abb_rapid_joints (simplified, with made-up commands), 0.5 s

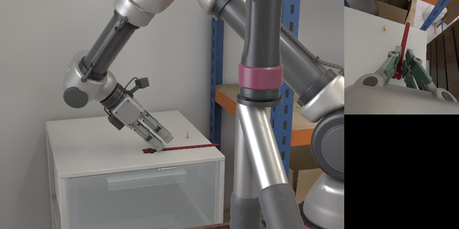R joints -46 42 99 -29 76 155, 720 143 30, -2 -70 -72, -100 4 -1, 14. Camera -543 482 503, 92 -27 -30, -28 -96 0
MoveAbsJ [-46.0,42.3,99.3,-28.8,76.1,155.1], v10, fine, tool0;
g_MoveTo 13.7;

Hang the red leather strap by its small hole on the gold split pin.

MoveAbsJ [-46.0,40.6,99.5,-28.9,77.2,154.7], v40, fine, tool0;
g_MoveTo 11.7;
